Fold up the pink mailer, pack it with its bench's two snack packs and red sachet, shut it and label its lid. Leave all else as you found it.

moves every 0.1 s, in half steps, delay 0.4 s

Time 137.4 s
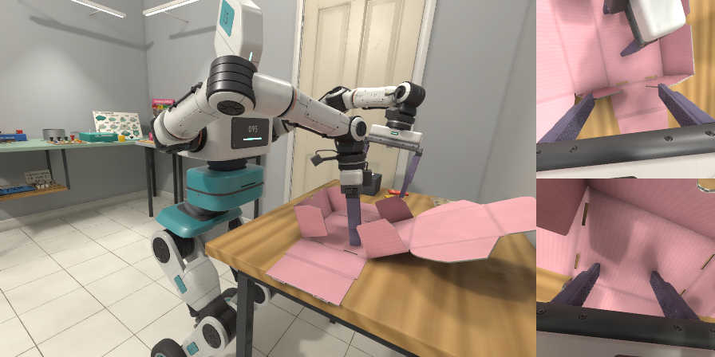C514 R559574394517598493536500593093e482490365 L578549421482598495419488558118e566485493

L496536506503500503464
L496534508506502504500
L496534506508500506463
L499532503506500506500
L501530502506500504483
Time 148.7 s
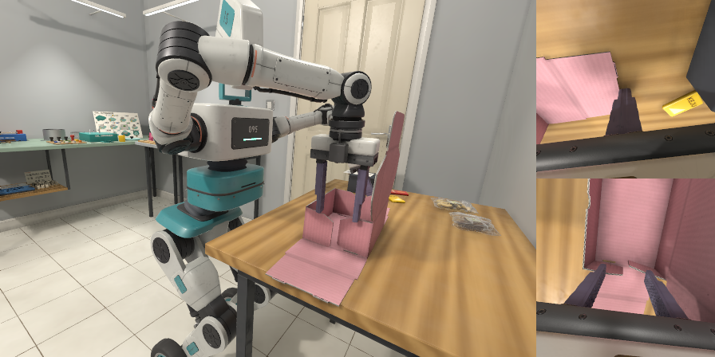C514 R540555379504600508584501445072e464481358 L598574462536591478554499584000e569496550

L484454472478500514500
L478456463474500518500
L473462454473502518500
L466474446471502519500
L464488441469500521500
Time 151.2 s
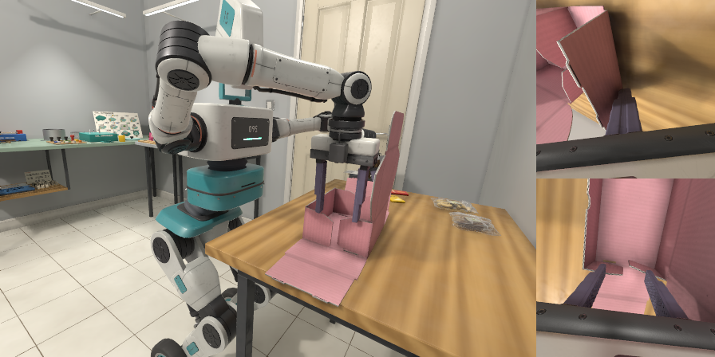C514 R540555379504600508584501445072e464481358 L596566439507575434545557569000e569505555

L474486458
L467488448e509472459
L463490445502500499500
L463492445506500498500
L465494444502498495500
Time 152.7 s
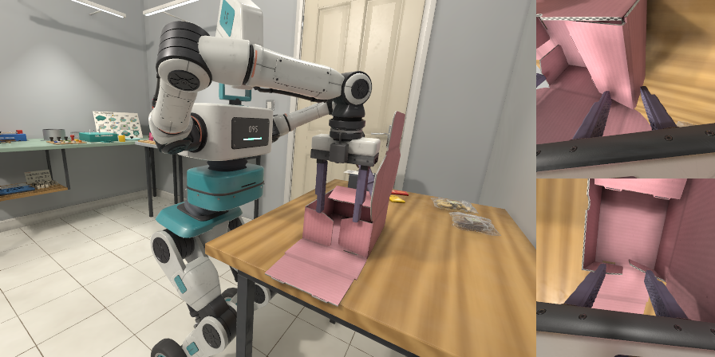C514 R540555379505600509584501445072e464481358 L579556414528578444551537578055e570484523

L503524497506498468500
L503524497504498469500
L502522495503498471500
L501514497502498482500
hold
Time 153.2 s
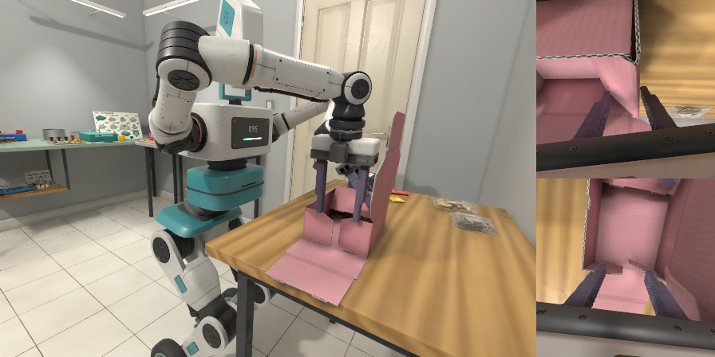C514 R540555379505600509584501445072e464481358 L579563413555570455555511583055e567480503

L502504499502500499500
hold
hold
R495520498499500504503
R493520498
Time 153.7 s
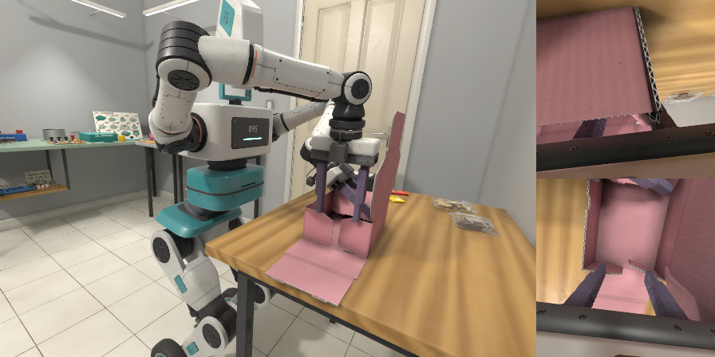C514 R540555379505600509584501445072e464481358 L579566412567560456554500584055e565482495

R493520498501500504504 L502502499501500502460
L506504506500500500460
R491522499 L513508512500500500460
R491522499 L516504515e504496518
L515500514e501492515
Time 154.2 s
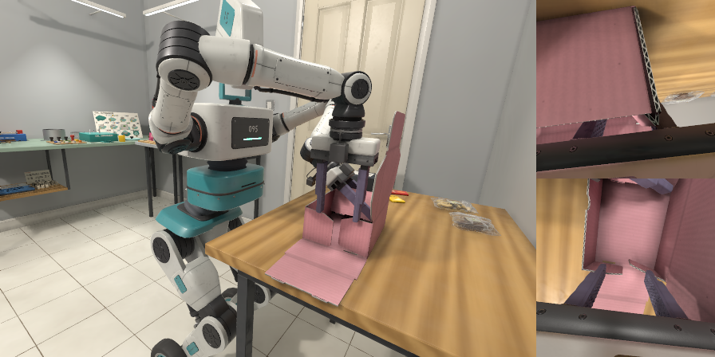C514 R540555379505600509584501445075e464481358 L579566413567561456555500584055e565482495

L515500512501498497475
R494522500499500504500
hold
L504500499
R494522500 L503514497499500498496
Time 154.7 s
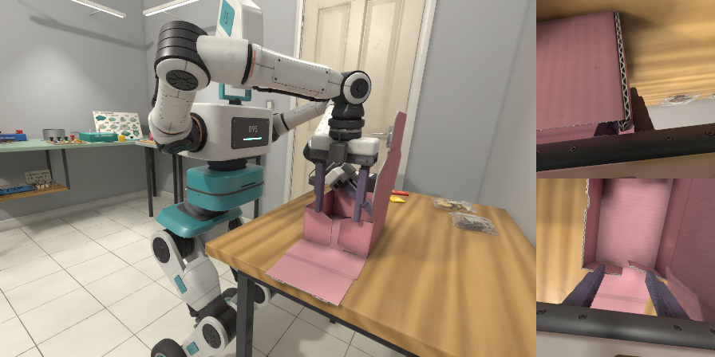C514 R540555379505599509584501445075e464481357 L582567416566561456555500583017e566481498

L503528497499502498500
L501538497
L501546497
L499552498
L499558498
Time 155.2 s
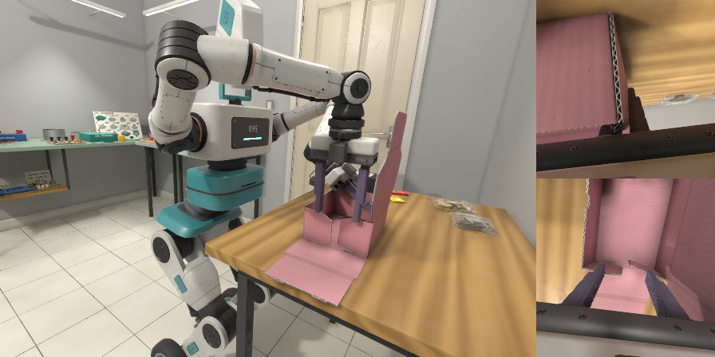C514 R540555379505600508584501445075e464481357 L582567416567560455556500583010e566482499

L501554497
hold
hold
hold
L502546495496502495520
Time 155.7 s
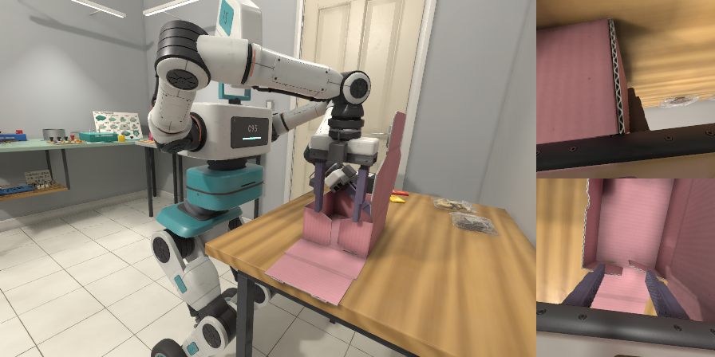C514 R540555379504600508584501445075e464481357 L582569416566562457556499583010e567483498

hold
hold
hold
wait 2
L512532498
L512522498
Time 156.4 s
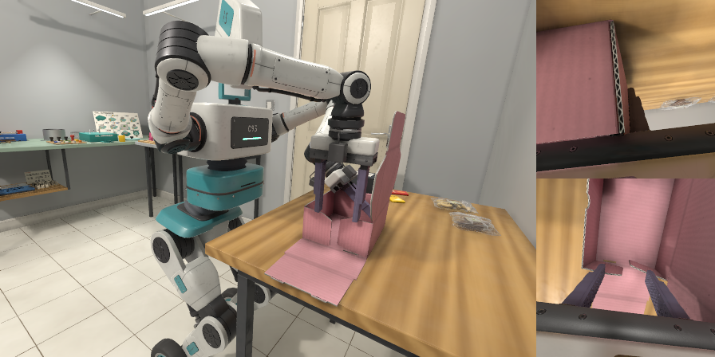C514 R540555379504600508584501445075e464481358 L581570416563565456557501582029e567483499

L512508498
L512496498
L512486498
L509488497
hold
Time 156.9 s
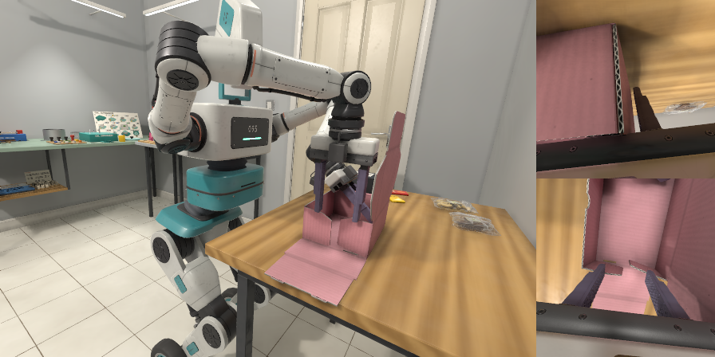C514 R540555379504600509584501445075e464481358 L581570416561566456558501582030e567482500

hold
hold
L499502498
hold
L497504499
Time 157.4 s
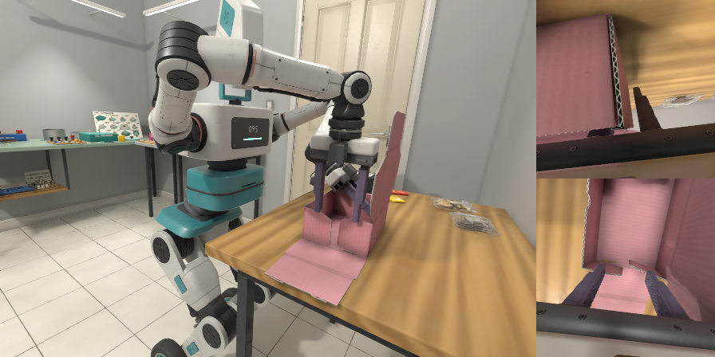C514 R540555379504600509584501445075e464481357 L582568416565561456556500583030e567482499

hold
L499504498
hold
hold
L502512499
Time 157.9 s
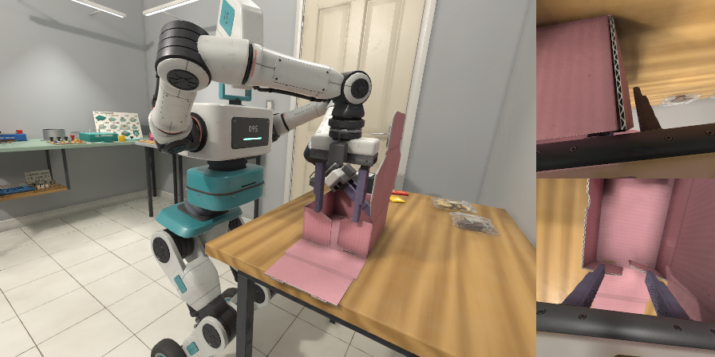C514 R540555379504600509584501445075e464481357 L582568416566560455556500583030e567482499

L504518501500500500479
L505520502
hold
hold
hold
hold
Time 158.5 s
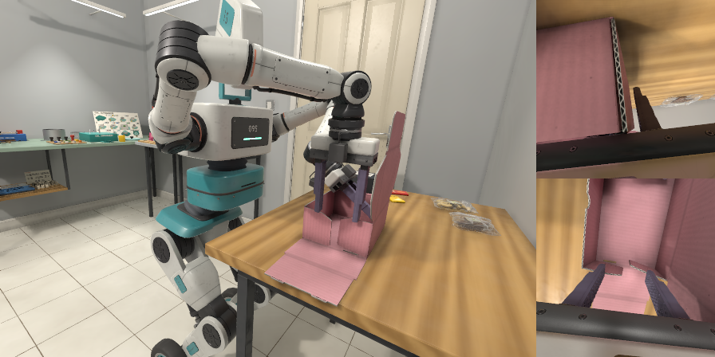C514 R540555379504600509584501445075e464481357 L581569416565562455557500582030e567483499

hold
hold
hold
hold
hold
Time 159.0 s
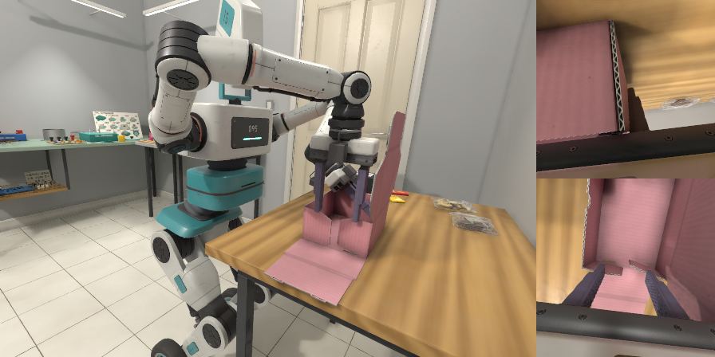C514 R540555379504600509584501445075e464481357 L582569416565563457556500583010e567483499

R494518494
R490514489
R486514484
R487510481
R490494482498494501500
R491478486497488499500
R489474481494478494500e476486498
R480484469491468493500
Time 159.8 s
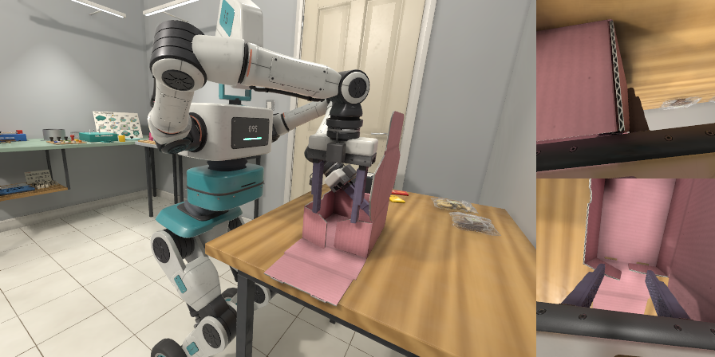C514 R538555377504600509584501445076e462481356 L582569416565563457556500583010e567483499

R475498460491466493500
R476504457489466493460
R477508459488466491460
R477510459488464491460
R477514459487464494500
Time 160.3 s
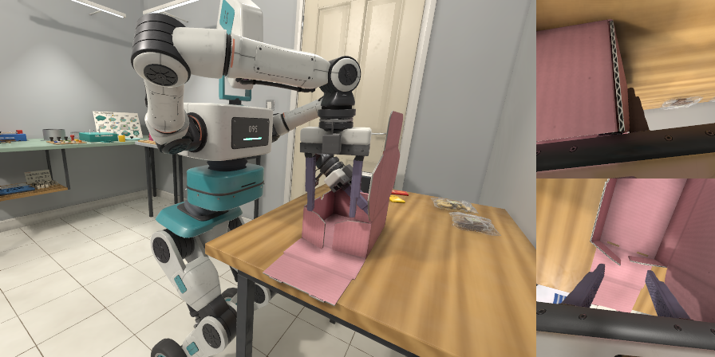C514 R534550371507600504593495463076e456480355 L582569416564563456556500583010e567483499

R478516461488466496460
R478518461488466496460
R480522461485466495500e461516491
R480524462485466495500e461516493
R481522464486466496500
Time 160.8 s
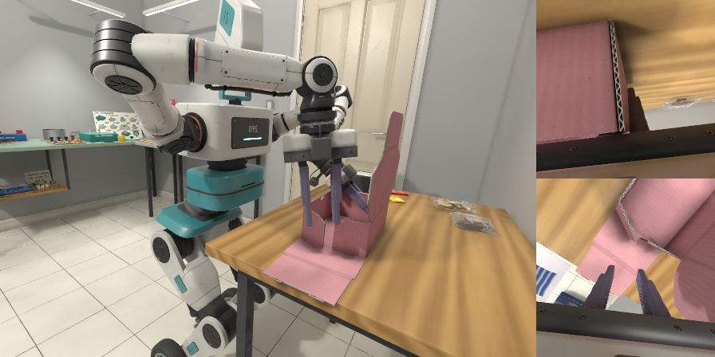C514 R526553359515599496599485500036e442485349 L582569416564563456556500583010e567482499

R481522464486468496500
R483524464484468497500
R483524464484466497500
R482522466482466498500
R482524468483468500500
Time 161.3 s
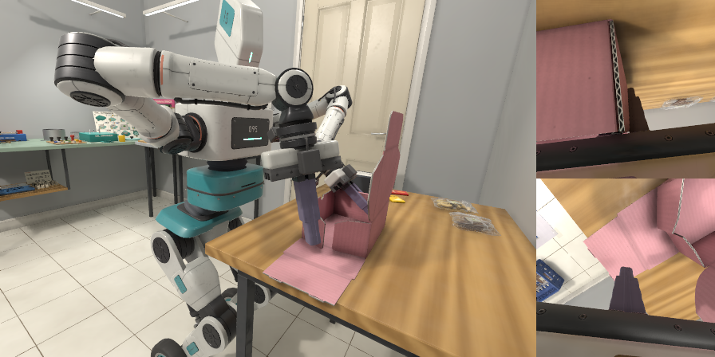C514 R521559349523597489592482534000e431491346 L582569416564563456556500583010e567483499

R485526469483468500500
R488530472483468500500
R490532478481468500500
R495536485481468500500
R499536490483470500500
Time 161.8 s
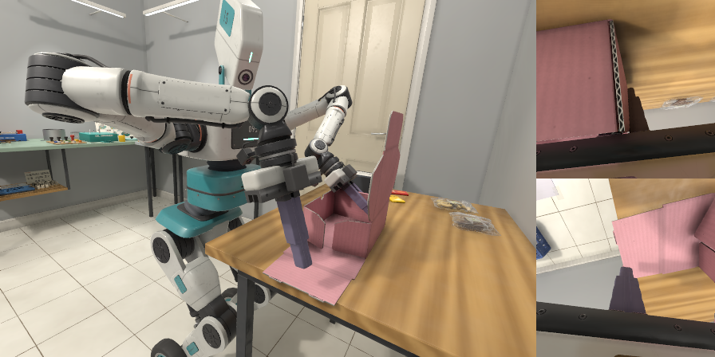C514 R516564340529594483578487561000e423496345 L582569416564563456556500583010e567483499

R501522496489482500500
hold
R502500499498500501500
hold
hold
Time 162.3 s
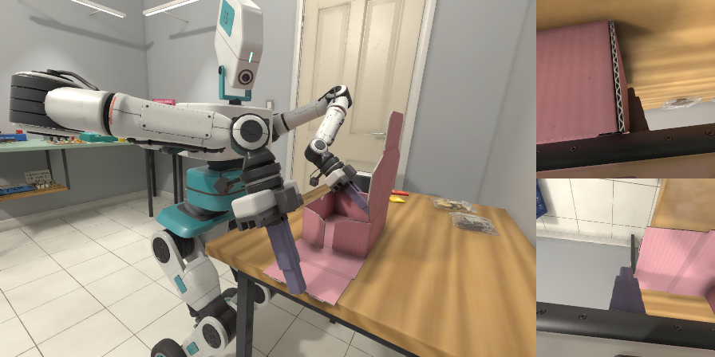C514 R514573336535591477556499583000e416503345 L582569416564563456556500583010e567483499

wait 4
R499502498
hold
hold
hold
R509474518
